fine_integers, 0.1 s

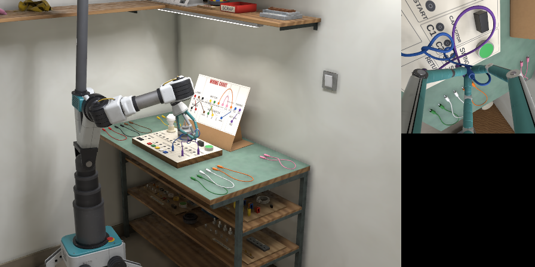R 566 -133 939, 35 -33 -87, 68 -55 48, 6, tips 0 -9 198, 11 7 199, -6 3 197. Base. Camera -655 -2545 1935, 43 83 -34, 89 -46 0
56600,-13291,93929,24046,11324,2492,632,0,-881,19777,1095,671,19907,-630,312,19708,0,0,0

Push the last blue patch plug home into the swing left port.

57256,-13405,90579,23471,11167,2333,332,0,448,19264,-958,-499,19007,837,-458,19044,2,5,-1
